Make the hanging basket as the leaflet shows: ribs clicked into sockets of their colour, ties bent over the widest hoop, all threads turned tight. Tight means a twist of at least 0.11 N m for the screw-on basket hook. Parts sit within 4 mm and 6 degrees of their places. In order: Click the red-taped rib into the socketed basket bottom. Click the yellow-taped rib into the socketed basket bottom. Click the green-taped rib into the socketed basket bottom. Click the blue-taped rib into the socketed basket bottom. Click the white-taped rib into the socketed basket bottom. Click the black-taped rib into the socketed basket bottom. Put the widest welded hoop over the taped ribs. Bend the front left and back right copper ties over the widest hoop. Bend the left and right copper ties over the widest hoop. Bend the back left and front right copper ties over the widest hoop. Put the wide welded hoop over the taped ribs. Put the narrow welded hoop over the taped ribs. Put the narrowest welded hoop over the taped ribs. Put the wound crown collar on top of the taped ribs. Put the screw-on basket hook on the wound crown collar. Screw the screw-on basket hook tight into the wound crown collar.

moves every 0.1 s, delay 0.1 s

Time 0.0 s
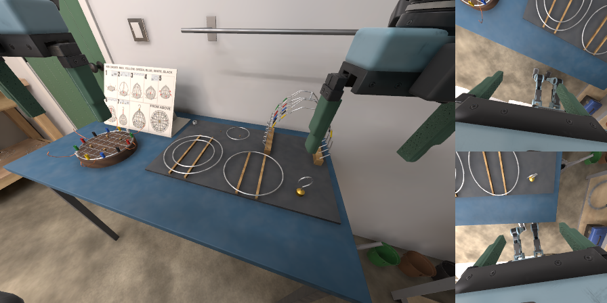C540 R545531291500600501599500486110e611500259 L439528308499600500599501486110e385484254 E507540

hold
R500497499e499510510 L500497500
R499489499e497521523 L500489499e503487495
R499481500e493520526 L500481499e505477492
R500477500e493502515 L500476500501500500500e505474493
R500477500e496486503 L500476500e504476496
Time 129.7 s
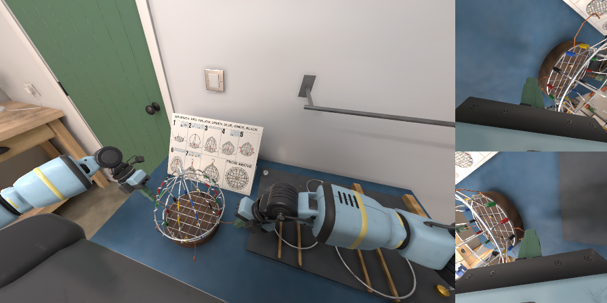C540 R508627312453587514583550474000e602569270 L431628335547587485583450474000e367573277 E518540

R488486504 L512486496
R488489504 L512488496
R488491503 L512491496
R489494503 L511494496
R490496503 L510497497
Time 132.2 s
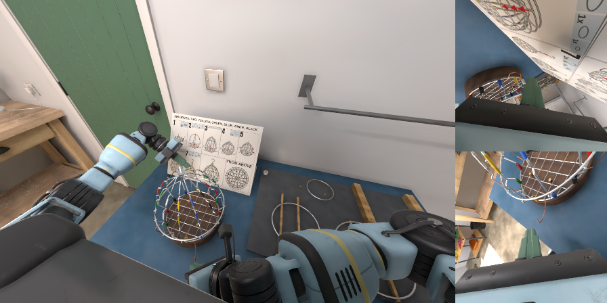C540 R480617280442575531579543543000e588573276 L460619367571566476568444548000e403586306 E518540

hold
hold
hold
R500513502 L499512499
R500525505 L499525497500499500500
R499530506 L500532496
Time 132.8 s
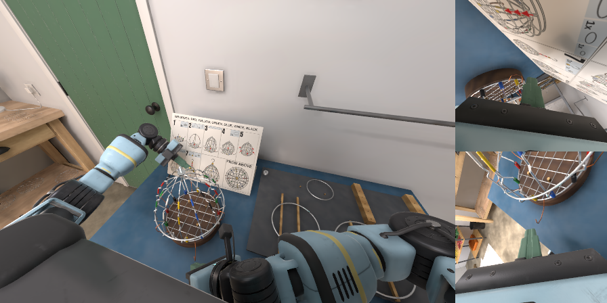C540 R480622281442575531579543543000e588576275 L460624367571567476568444548000e403588305 E518540

R499528507 L500528496
R499516509 L501514493
R499502510 L502498490
R498490511 L502487490
R497487509 L501486490
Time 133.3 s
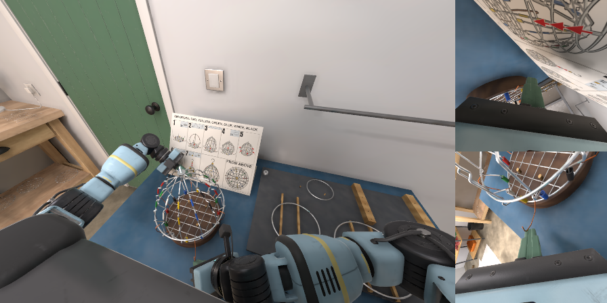C540 R479629285442575531579543543000e588579273 L460630363571567477568444548000e402591302 E518540

R498485511 L502485490
R498486511 L502487490
R498487511 L502489490
R497490511e497487505 L503491489
R497493511 L503493490
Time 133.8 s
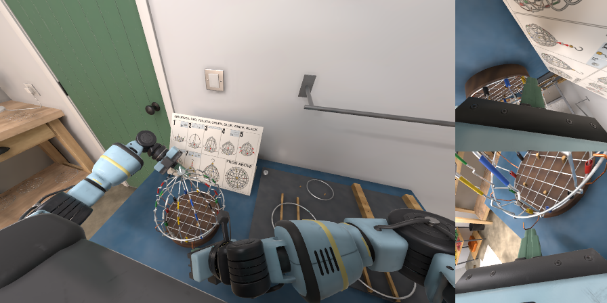C540 R478622290442575531579543543000e587573276 L461623358571567477568444548000e397591299 E518540

R498495508 L502495492
R499498505 L501499495
R500498501 L500499499
R502492491 L498493509
R504485482 L496485519
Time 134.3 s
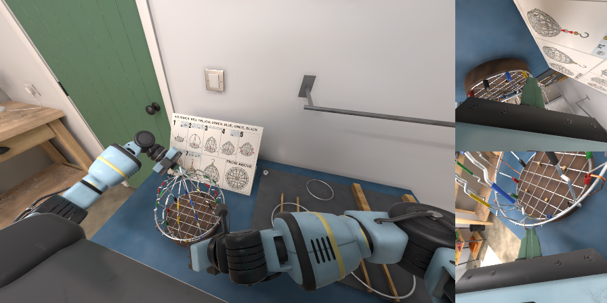C540 R478620293442575531579543543000e586570278 L462621356571566477568444548000e394591297 E518540

R505483479 L495482522
R505485481 L496484519
R502491489 L498490511
L499497504
R500500499
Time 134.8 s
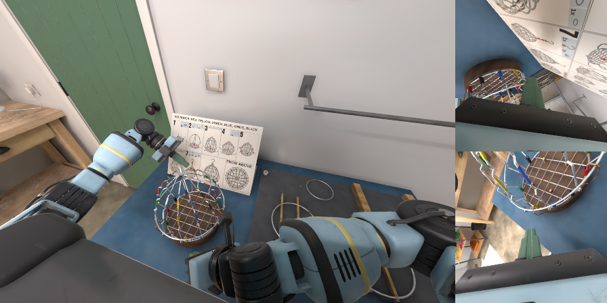C540 R479613285442575531579543543000e588568278 L460614365571566477568444548000e399586304 E518540

L500500500
hold
hold
R505491507499502498514 L501491496502500502514
R512480514498503496500 L503481491505501505500
R518471519498503495500 L505471486507503508500
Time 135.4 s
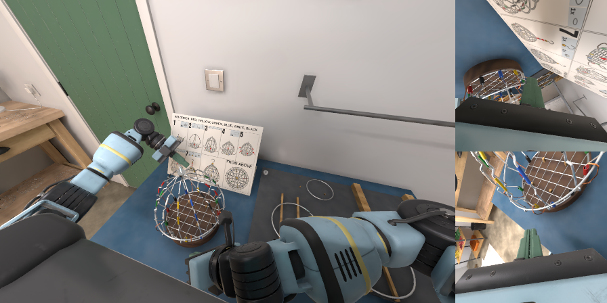C540 R480611285443576531580543542008e588566278 L460613364570567477568445548000e399586304 E518540

R521468521497504495500 L506467483507503509500
R522465524496505494500 L507464483508503510500e489483502
R522465524496505494500 L506464483509504510500
R521466524497504494500 L505465483508504509500
R520468522497504495500 L505468484507503508500
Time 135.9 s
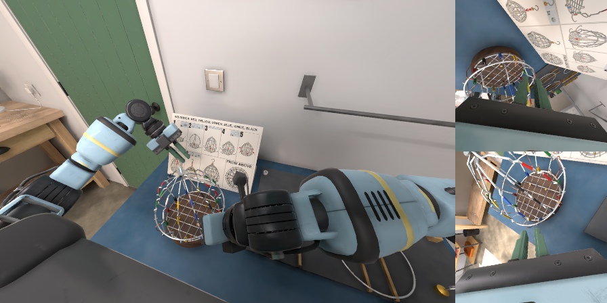C540 R491594297453583531587537533014e594547278 L463595356557581485579451536014e393579304 E518540

R517473518497503495500 L505473488506502507500
R512480513498503496500 L504480491504502505500
R506489507 L502489495502501503500
hold
hold
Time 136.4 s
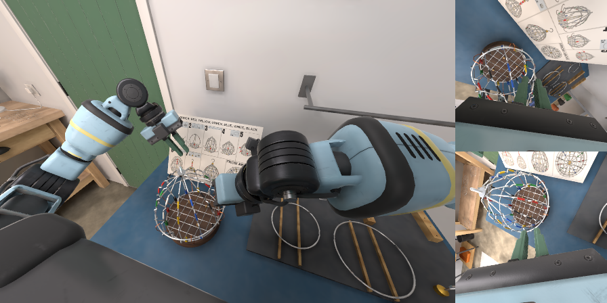C540 R499581304461587530591532527014e596537277 L465583350547588491586457528014e393573307 E518540

hold
hold
hold
L501500500
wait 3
B500498499
